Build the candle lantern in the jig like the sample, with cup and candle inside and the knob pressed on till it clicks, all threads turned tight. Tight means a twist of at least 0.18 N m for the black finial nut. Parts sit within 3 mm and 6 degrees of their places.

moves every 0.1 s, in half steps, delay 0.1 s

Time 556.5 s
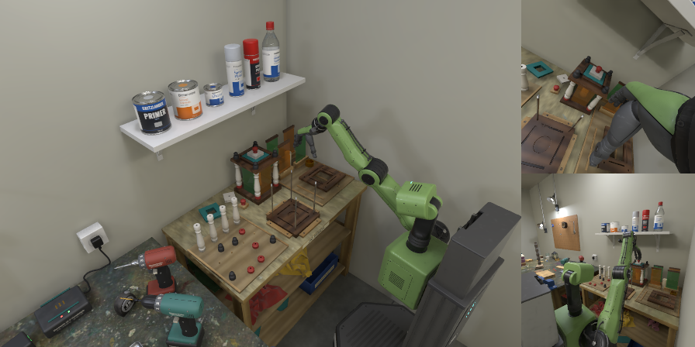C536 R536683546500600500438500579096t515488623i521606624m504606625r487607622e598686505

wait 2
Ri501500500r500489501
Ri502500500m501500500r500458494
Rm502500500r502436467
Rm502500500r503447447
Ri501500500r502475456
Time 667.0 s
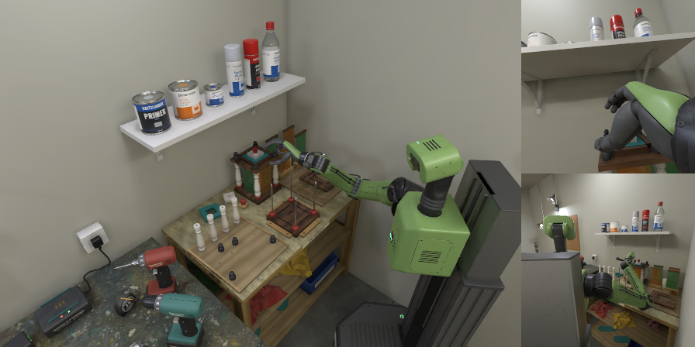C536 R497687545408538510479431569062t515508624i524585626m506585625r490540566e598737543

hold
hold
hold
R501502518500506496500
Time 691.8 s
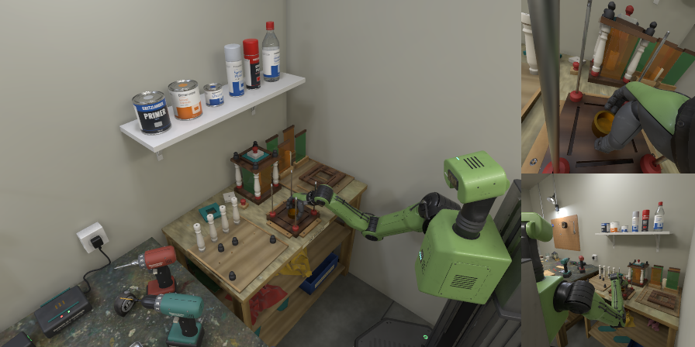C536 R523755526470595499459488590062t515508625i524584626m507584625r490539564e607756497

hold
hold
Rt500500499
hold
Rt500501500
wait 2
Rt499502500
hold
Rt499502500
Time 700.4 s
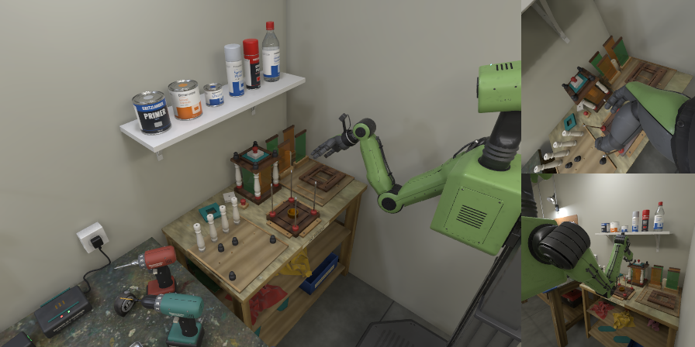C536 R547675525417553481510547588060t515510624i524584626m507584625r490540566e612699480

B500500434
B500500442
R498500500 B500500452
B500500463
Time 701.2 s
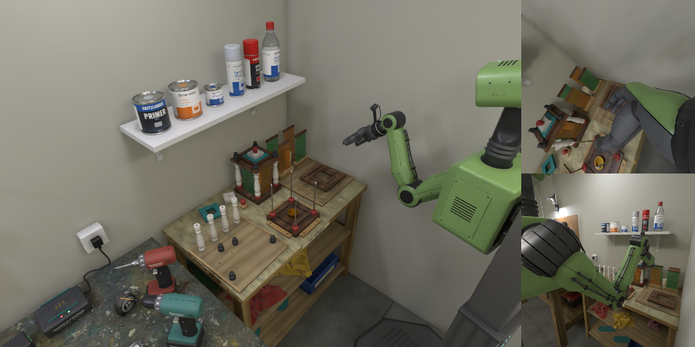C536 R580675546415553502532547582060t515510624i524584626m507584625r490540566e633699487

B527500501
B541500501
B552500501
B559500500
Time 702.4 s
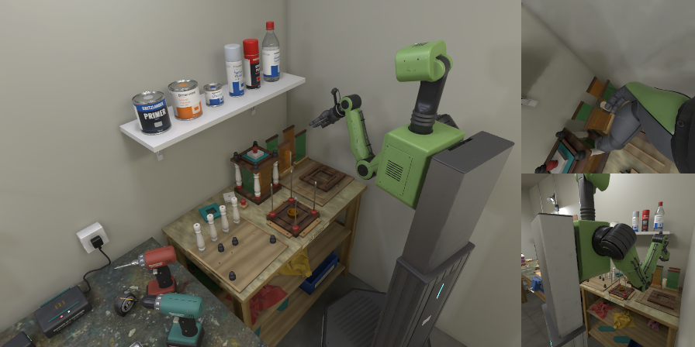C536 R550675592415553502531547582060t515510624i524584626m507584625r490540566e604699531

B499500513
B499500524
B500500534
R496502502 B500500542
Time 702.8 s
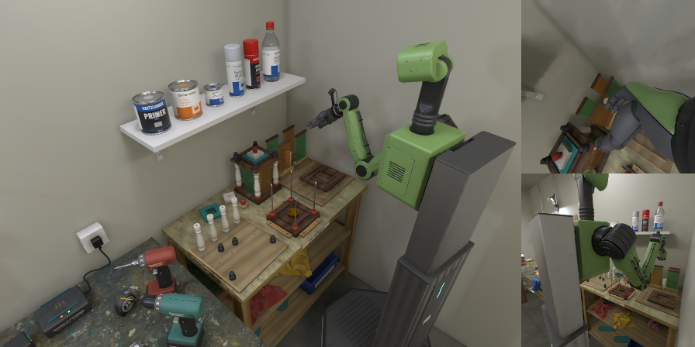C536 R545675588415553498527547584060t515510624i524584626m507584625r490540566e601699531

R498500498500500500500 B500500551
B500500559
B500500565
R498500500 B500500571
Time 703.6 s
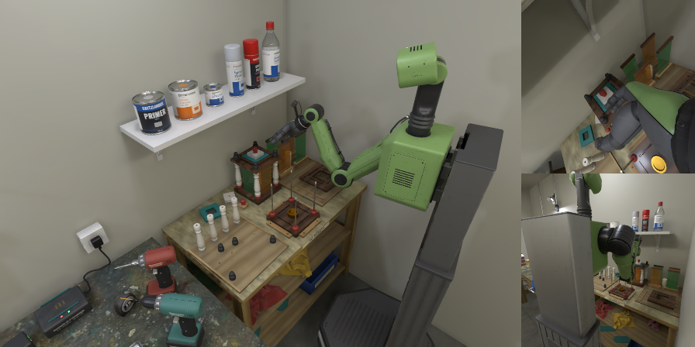C536 R499675550422552466494547588060t515510624i524584626m507584625r490540566e574699520

B500500583
B500500582
B500500580
B500500576
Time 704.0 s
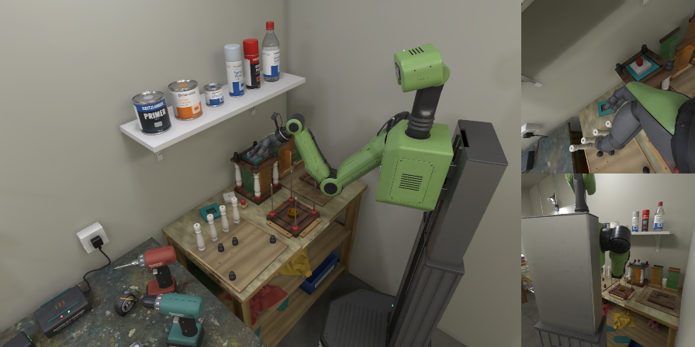C536 R477675515434552447471547583060t515510624i524584626m507584625r490540566e556699503

B500500571
B500500564
B500500557
R502498502 B500500549
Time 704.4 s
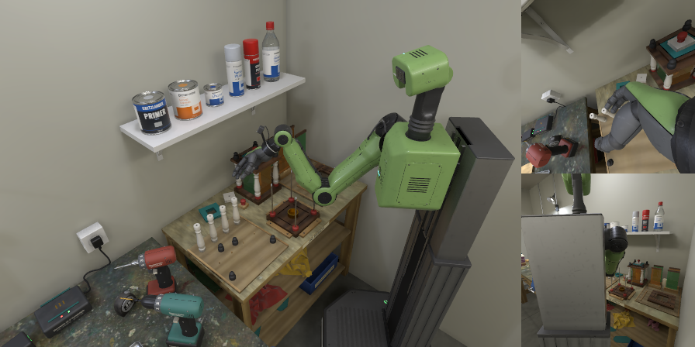C536 R468675489444553436457547577060t515510624i524584626m507584625r490540566e549699493

B500500541
B500500531
R500500500 B500500521
B500500511
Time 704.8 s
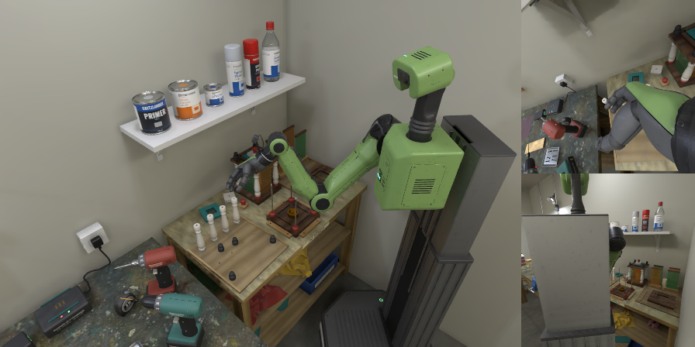C536 R465675473451553430449547572060t515510624i524584626m507584625r490540566e544699485

R500500502
hold
hold
hold
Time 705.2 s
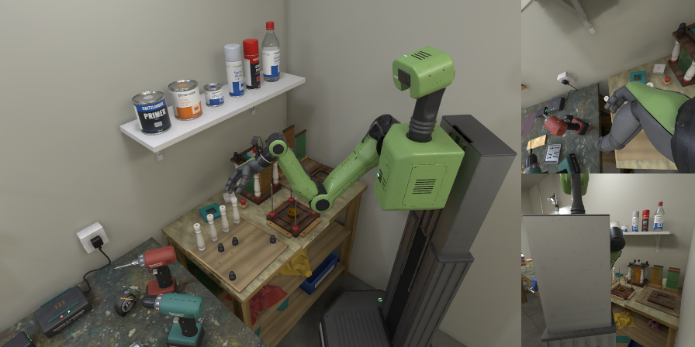C536 R465675471452553430448547571060t515510624i524584626m507584625r490540566e544699483

hold
R493508516504502500500t500505500i500496500m500495500
R484516537508506498500
R473524563512512495500t500505500i500496500m500495500
R466528584514516495500t500502500i500499500m500499500
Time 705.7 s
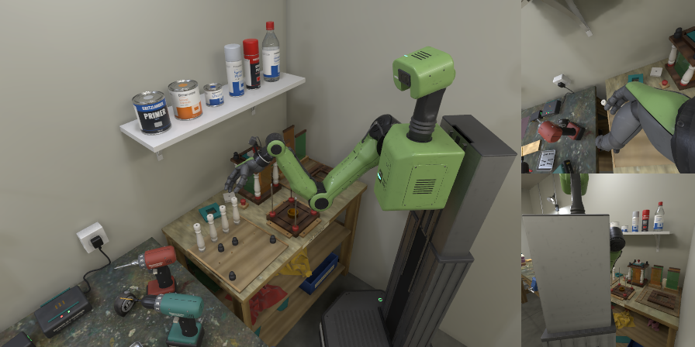C536 R463677476451556433450545574052t515513624i524581626m507580625r490540566e544699486

R465532598516518497500t500507499i500496499m500496499r500500499
R469530604516518497500t500502500i500498500m500498500r500501500
R473528607516518495500t500508499i500495499m500495499r500501499
R478524611516518495500t500497500i500501500m500501500r500500501
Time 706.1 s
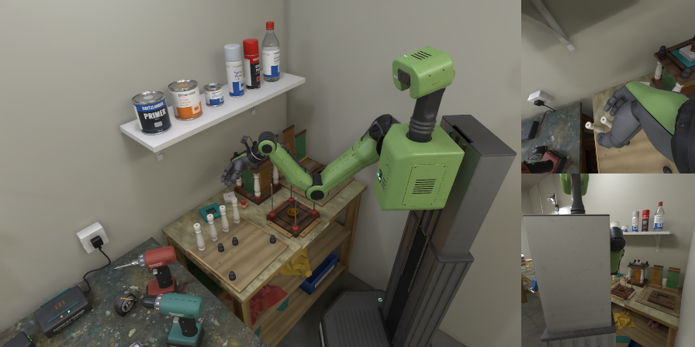C536 R455684497445564447462537584045t515518624i524578625m506577625r490540565e543699500

R482520613516518495500i500501500m500502500
R486518613516518497500t500495501
R492516615514518497500
R498514614514518495500
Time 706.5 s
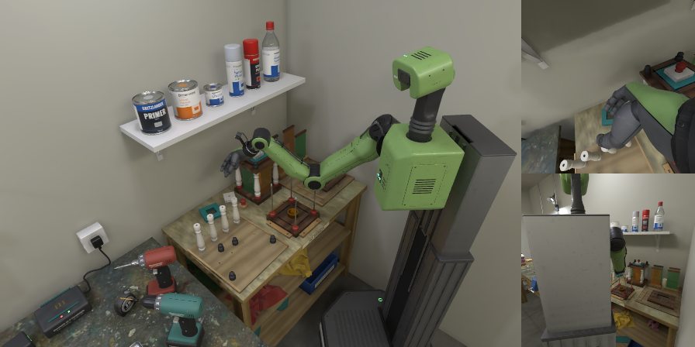C536 R451689524441572463476528593048t515515624i524578625m507578625r490540566e544696517

R502510614514518495500
R506510616514518495500
R512510616514518495500
R518508615512518495500
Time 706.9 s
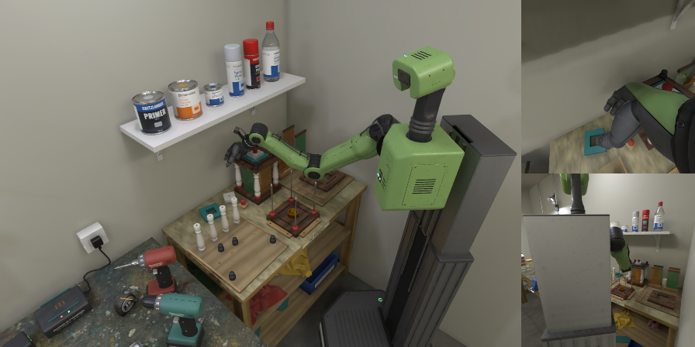C536 R452692545440576476487520597048t515515625i524578625m506578625r490540566e545693527

R524506613512518493500
R528506611512518491500
R532506611510518492500
R537508608509520490500
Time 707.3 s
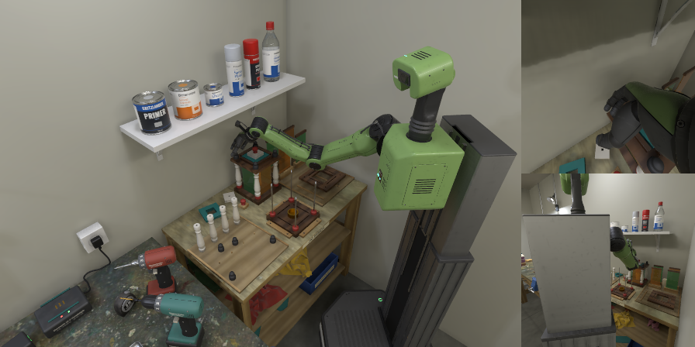C536 R456693569442581491501512599048t515515625i524578625m506578625r490540566e549688538

R545508606507520488500
R551506604507520488500
R557504599507520486500
R561506597505520484500
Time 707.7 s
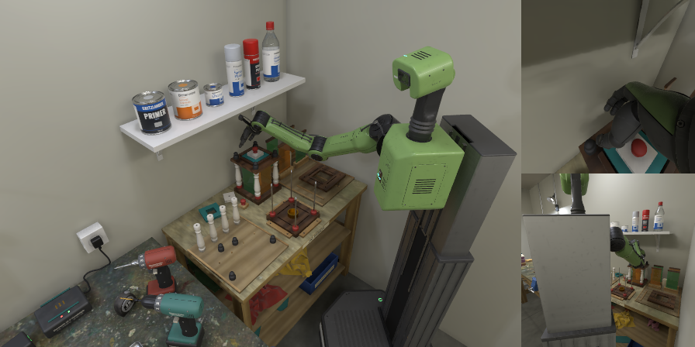C536 R466695592449586503516506598048t515515625i524578625m506578625r490540566e553683547

R567506593503522482500
R574506586501522480500
R580510580499522478500
R586514572495522476500
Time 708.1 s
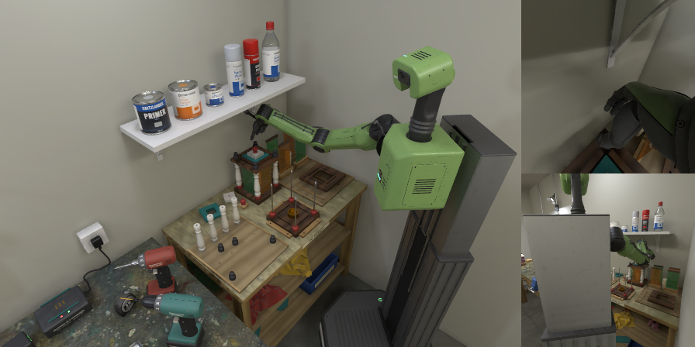C536 R483697613464593511534501594048t515515625i524578625m506578625r490540566e557676557

R591520564493522472500
R597524555489522471500
R598530545484522469500
R600532539480522469500
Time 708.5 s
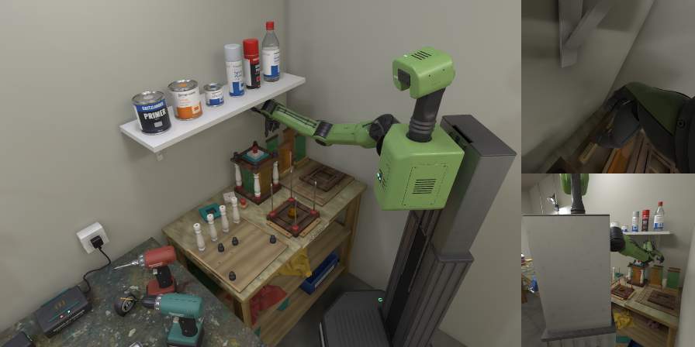C536 R501702624483598509547500588048t515515625i524578625m506578625r490540566e560672560

R600532535476518469500
R594528531473514473500
R567512525473506485500
R535496518478500497500
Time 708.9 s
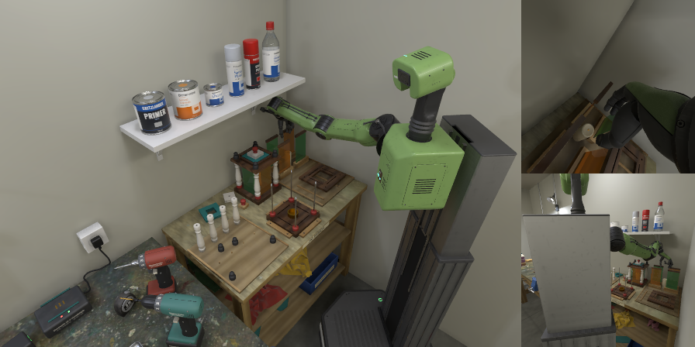C536 R521708631503600491557505582048t515515625i524578625m506578625r490540566e561666564

R511486511484494503500
R496484504488492507500
R494488500492496504500
hold
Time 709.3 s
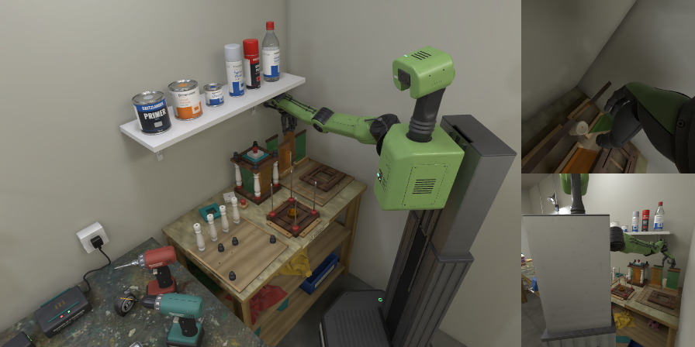C536 R523706633501598480554517582048t515515625i524578625m506578625r490540566e558658565

hold
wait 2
R500504500
R500516500e500516500
R500534500e500534500
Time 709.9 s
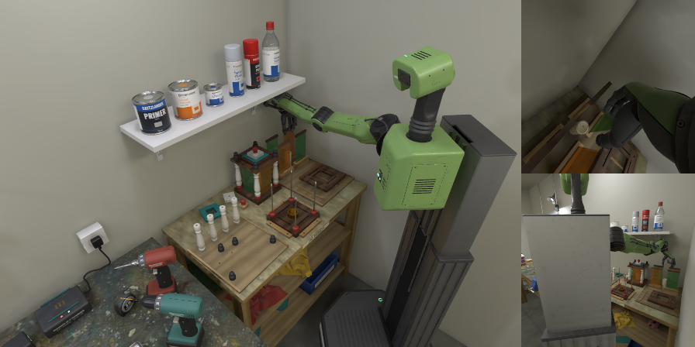C536 R523706633501598479554517582048t515515625i524578625m506578625r490540566e558657565

R500548500e500546500
R498552500e498546498
R500548498e498544498
R500542498e500542500
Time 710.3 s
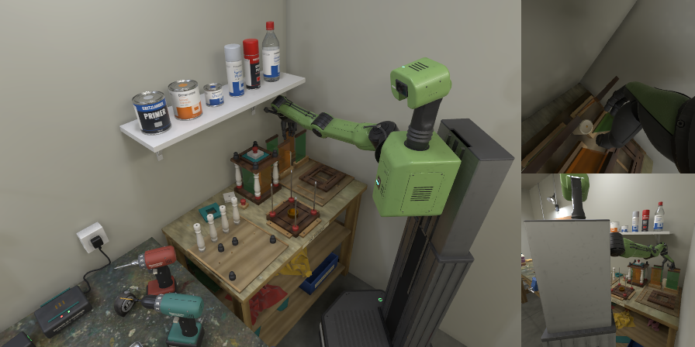C536 R523716633501598479554517582048t515515625i524578625m506578625r490540566e558668565

R500540500e500542500
R500534500e500540502
R500520500e502530502
R500504500
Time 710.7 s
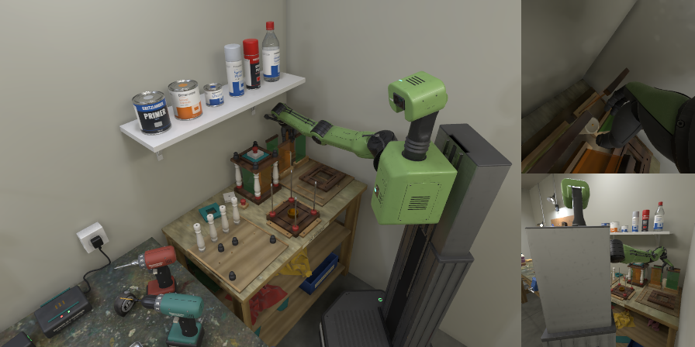C536 R523724633501598479554517582048t515515625i524578625m506578625r490540566e558676565

hold
hold
hold
hold
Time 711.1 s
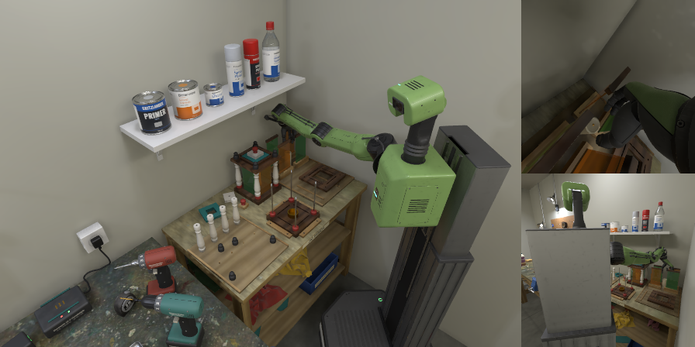C536 R523724633501598479554517582048t515515625i524578625m506578625r490540566e558676565

R500508500e500508500
R500520498e500522500
R500536498e500536500
R500550500e498542498
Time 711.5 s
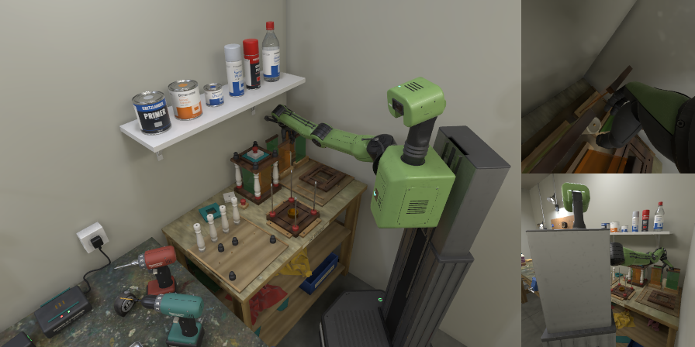C536 R523726633501598479554517582048t515515625i524578625m506578625r490540566e558678565

R500550500e498542498
R500544500e500540500
R500538500e500540500
R500530500e500540502
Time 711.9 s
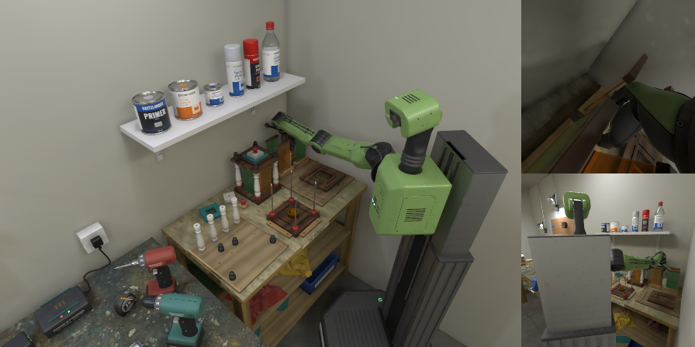C536 R523736633501598479554517582048t515515625i524578625m506578625r490540566e558687565

R500516500e502528502
hold
hold
hold
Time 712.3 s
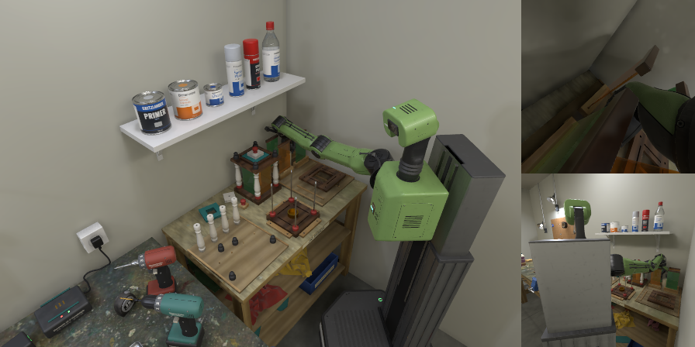C536 R523740633501598479554517582048t515515625i524578625m506578625r490540566e558692565

hold
R498502500t500504500i500498500m500498500
Rt500506500i500495500m500495500
Rt500506500
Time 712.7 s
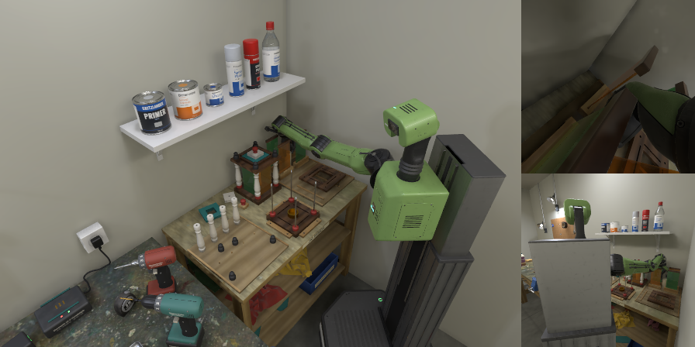C536 R523740633501598479554517582048t515516625i524578625m506578625r490540566e558692565

Rt500505500i500495500m500495500
Rt500505500i500495500m500495500
Ri500495500
Rt500499500i500501500m500496500r500499496
